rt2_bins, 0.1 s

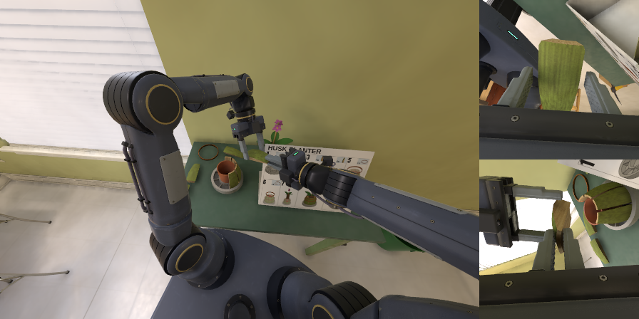R 375 44 315, 44 78 -45, -22 -39 -90, 10. L 411 108 288, -38 -40 -83, 82 -56 -11, 63. Base. Camera 42 26 737, 57 21 -80, 35 -94 0

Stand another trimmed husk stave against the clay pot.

0 126 125 130 128 128 128 255 129 132 134 128 128 128 108 128 128 128
